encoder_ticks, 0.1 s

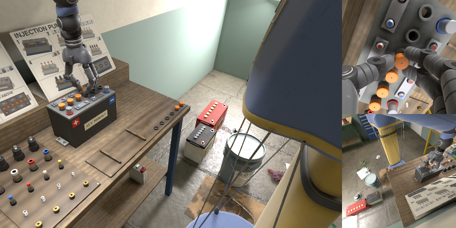R joints 94 10 -113 83 -69 9 -34, 805 60 1022, -6 -2 -100, -96 -28 6, 11, tips 0 -17 175, 15 17 178, -15 16 177. Torso joints 915. Base. Camera 167 704 1565, 28 -74 -61, -91 -41 9
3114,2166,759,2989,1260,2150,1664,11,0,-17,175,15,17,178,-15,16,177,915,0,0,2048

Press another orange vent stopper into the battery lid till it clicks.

3113,2167,758,2993,1265,2143,1661,0,0,3,166,15,-1,171,-15,1,171,915,0,0,2048
